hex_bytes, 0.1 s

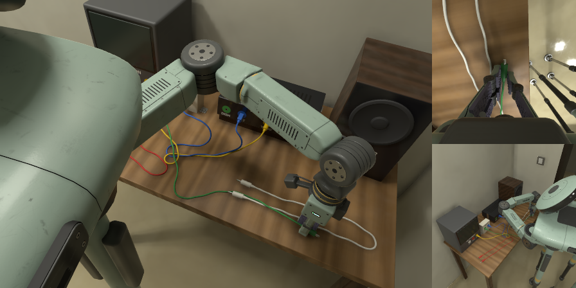R 251 639 321, 0 100 0, -54 0 -84, 11. Base. Camera 1447, 5 75 66, 100 -6 0

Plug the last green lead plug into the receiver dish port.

7977DF76480180378AFFF800800800
